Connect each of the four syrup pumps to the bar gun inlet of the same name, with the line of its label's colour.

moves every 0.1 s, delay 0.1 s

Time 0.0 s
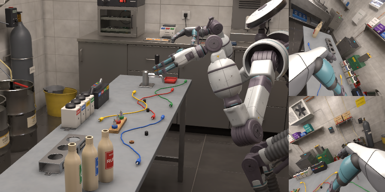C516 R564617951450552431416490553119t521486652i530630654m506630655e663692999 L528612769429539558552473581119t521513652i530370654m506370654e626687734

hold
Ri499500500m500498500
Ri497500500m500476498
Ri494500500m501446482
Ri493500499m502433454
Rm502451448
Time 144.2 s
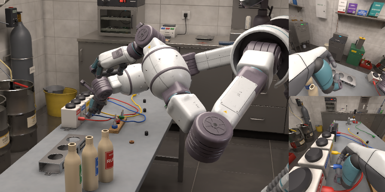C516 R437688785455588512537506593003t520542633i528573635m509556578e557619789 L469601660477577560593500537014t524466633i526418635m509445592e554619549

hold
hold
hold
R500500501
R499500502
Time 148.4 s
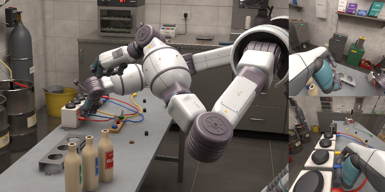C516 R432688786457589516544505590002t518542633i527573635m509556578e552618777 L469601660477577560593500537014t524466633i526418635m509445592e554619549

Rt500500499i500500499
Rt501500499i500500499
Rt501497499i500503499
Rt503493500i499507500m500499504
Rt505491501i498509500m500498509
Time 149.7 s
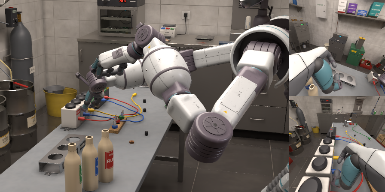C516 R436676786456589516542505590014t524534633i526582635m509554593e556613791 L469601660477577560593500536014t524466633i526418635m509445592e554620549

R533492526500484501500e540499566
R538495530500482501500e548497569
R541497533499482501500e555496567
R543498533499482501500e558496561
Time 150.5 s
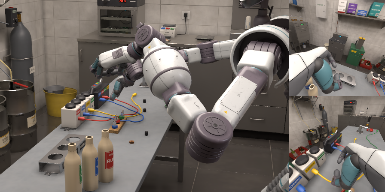C516 R466671810451587493495505600014t524534633i526582635m509554593e598609840 L469601660477577560593500536014t524466633i526418635m509445592e554620549

R534500528499481501500e558491532
R536500529499481501500e561490529
R538501531500481501500e563489526
R538499532500481502500e563486522
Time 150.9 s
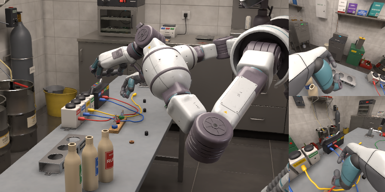C516 R480671821454586480468505595014t524534633i526582635m509554593e622605852 L469601660477577560593500536014t524466633i526418635m509445592e554620549

R539502532499481501500e561486518
R538500532499481501500e558484514
R537501531499481501500
R536501530499481502500
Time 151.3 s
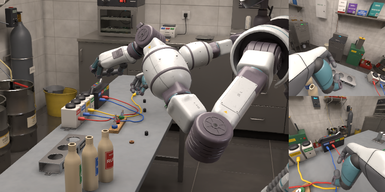C516 R497671834460586468443504582014t524534633i526582635m509554593e646599859 L469601660477577560593500536014t524466633i526418635m509445592e554620549

R533504528499481502500
R531505526500481501500
R529506526500484501500e523483502
R528508526500486501500e521485501
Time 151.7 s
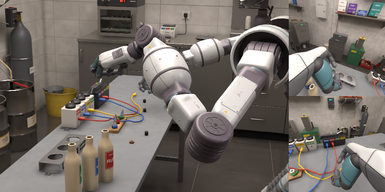C516 R511673845468585458423503564014t524534633i526582635m509554593e660593860 L469601660477577560593500536014t524466633i526418635m509445592e554620549

R528510525500488501500e518492500
R527511524499489501500e518503499
R527512523500488501500e517513498
R527514523500487501500e515518497
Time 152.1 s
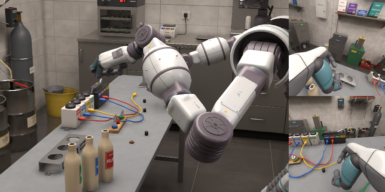C516 R523677855475584452413502550014t524534633i526582635m509554593e667593860 L469601660477577560593500536014t524466633i526418635m509445592e554620549

R528515523500486501500
R530518524500485501500
R527517522500486501500
R522514519500488501500
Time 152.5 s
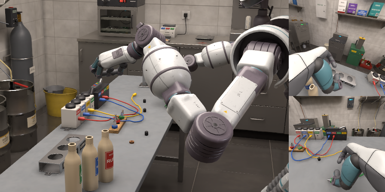C516 R535684865484584448405500531014t524534633i526582635m509554593e672600859 L469601660477577560593500536014t524466633i526418635m509445592e554620549

R513508511500492500500
R505503504500497500500
hold
hold
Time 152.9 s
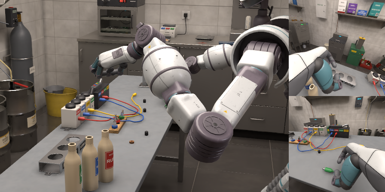C516 R540686869488584447402500522014t524534633i526582635m509554593e672602858 L469601660477577560593500537014t524466633i526418635m509445592e554619549

hold
R500500500
R500501499t500498500i500502500
R498505491t500495500i499504500
R496511483
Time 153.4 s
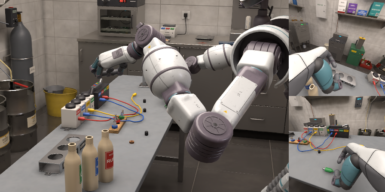C516 R540687868488584447402500522015t524533633i526583635m509554593e672602858 L469601660477577560593500537014t524466633i526418635m509445592e554619549

R494515480t500497500
R495515482
R496515487
R498514491
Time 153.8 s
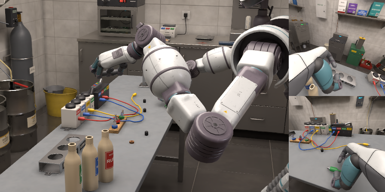C516 R538692860488584447402500522020t524530633i525586635m509554593e670605858 L469601660477577560593500537014t524466633i526418635m509445592e554619549

R499513495
R499513497
R500509498
hold
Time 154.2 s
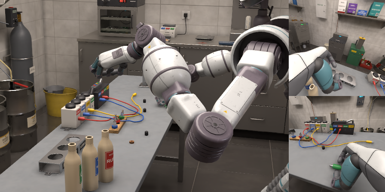C516 R537698859488584447402500522020t525530633i525586635m509554593e669607857 L469601660477577560593500537014t524466633i526418635m509445592e554619549

Ri500501500
hold
Rt499500501
R500503500
